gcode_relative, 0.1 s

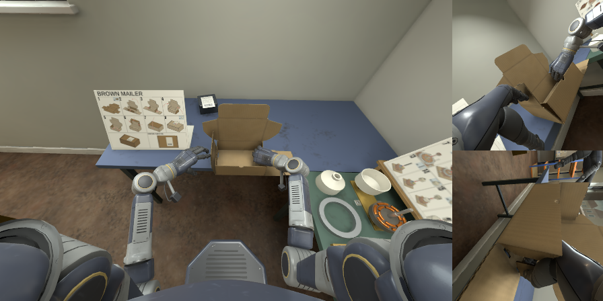R 554 -172 803, 75 -11 -66, 16 99 1, 0, tips 7 36 124, 22 47 125, 5 49 123, -12 49 123, -28 49 109. L 454 108 880, 42 -38 -82, -60 56 -57, 89, tips 15 5 125, 20 -95 127, 4 -103 125, -12 -102 122, -28 -101 104. Base. Head 0 53. Camera 103 1 1433, 61 0 -79, 0 -100 0

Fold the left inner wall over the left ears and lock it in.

T1 G91 G1 X0.0 Y0.0 Z0.0 A0.0 B0.0 C0.0 S0.1
T2 G91 G1 X6.6 Y-8.6 Z2.7 A0.8 B0.4 C-3.8 S57.7
T2 M100 (thumb) 0.0 1.8 0.2
T2 M100 (index) 0.0 -1.4 -0.3
T2 M100 (ring) 0.0 3.6 0.0
T2 M100 (little) 0.0 3.2 0.7
